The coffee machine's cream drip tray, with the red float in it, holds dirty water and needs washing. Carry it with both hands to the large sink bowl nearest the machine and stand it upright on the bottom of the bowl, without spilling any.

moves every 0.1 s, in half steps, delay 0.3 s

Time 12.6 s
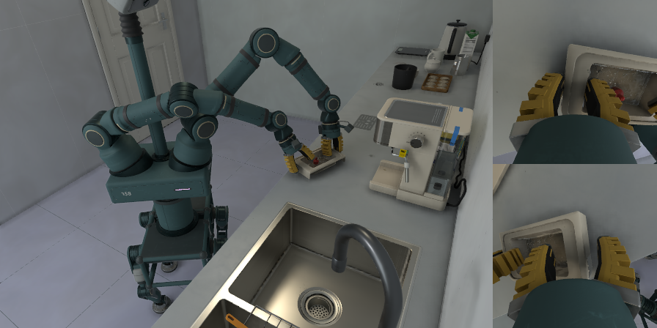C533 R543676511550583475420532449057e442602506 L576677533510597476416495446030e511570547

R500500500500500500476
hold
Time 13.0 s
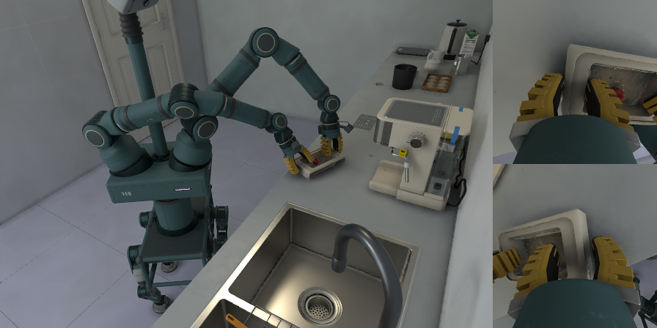C533 R543677511550583475420532449047e443603506 L575677532510596476416495446030e511570548

hold
R501498502500500500493 L499498498
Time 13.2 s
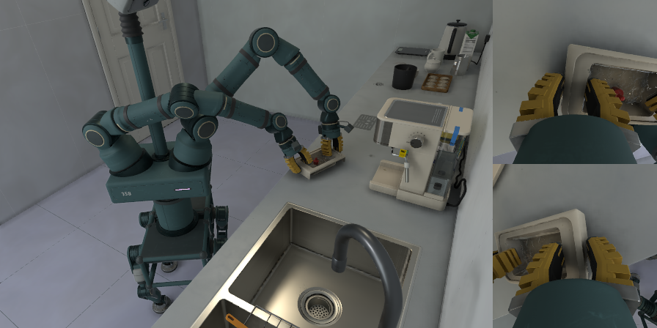C533 R542677511549583475420532449033e443603506 L576677533510596476416495446030e511570548

R501494502500500500504 L499494498498500504500
R501484502 L499486498
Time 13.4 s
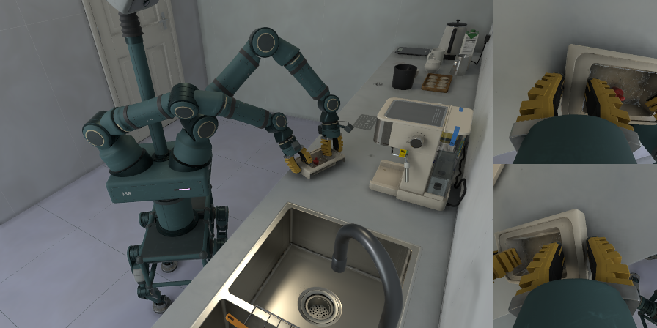C533 R542677511549583475420532449032e443603506 L576677533510596476416495446030e511570548

R501476502 L499478498e493490485
R501468502 L499470498e490484477
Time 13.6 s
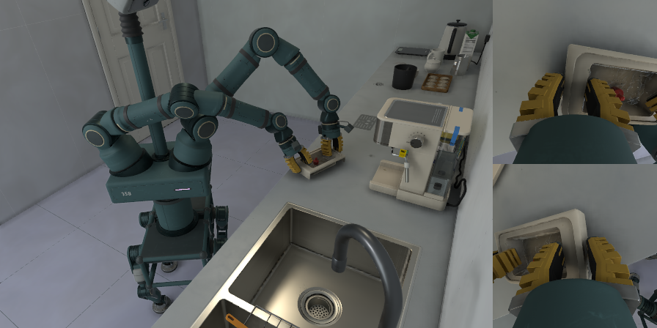C533 R542677511549583474420531449032e443603506 L576677532510596476416495446030e511570548

R501466502 L499466498e487482480
R501468502 L500470500e489484486
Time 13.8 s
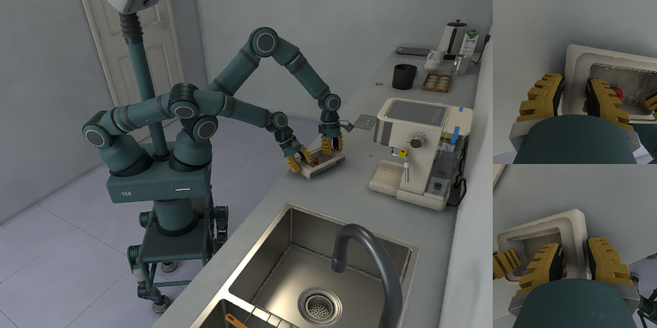C533 R542676511549584474420531449032e443602506 L576676532509596475416493446030e511570548

R501472502 L500474500e492488486
R503482500 L499484498
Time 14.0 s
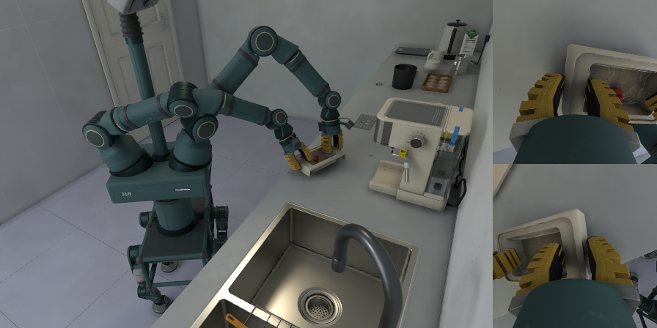C533 R542673511549584474420531449032e442601506 L576673532509596475416493446030e509568546

hold
R501498502
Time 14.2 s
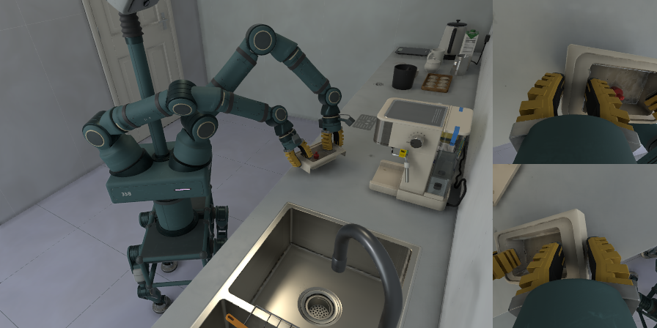C533 R542669511549584475420531449032e441599506 L575669533509596475416493446030e508566544

hold
L499500498
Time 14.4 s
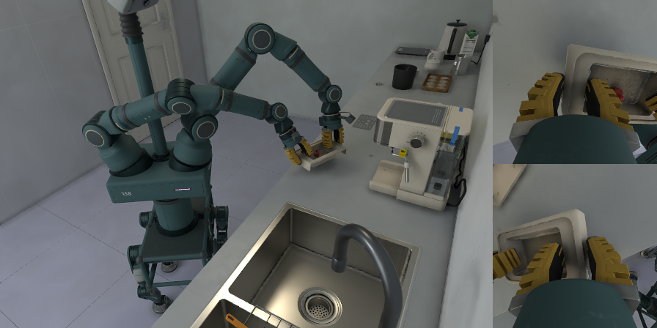C533 R542667511549584474420531449032e441599506 L576667533509596475416493446030e507565543

hold
hold
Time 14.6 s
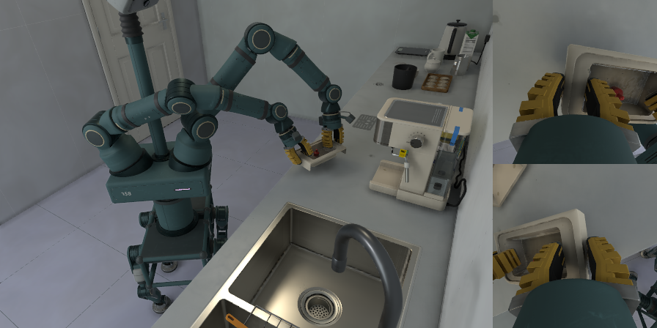C533 R542667511549584474420531449032e441599506 L576667533509596475416493445030e507565543

hold
hold
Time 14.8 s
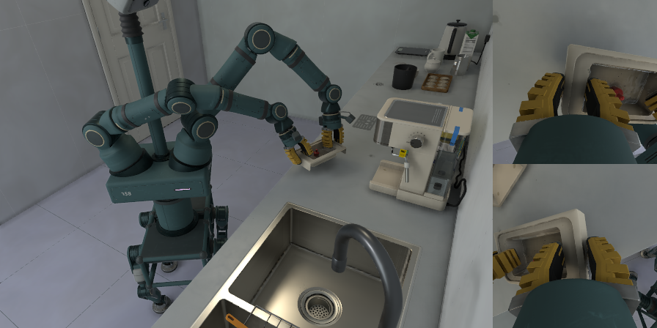C533 R542667511549584474420531449032e441599506 L576667533509596475416493446030e507565543

R498498497 L495500494
R495498491 L493500488
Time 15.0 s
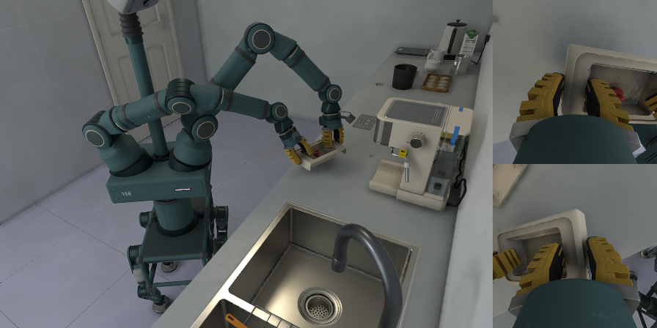C533 R542667511549584474420531449032e441599506 L576667533509596475416493446030e507565543

R492498483 L490500480e498494481
R489500476 L487500474498502501500e497492474
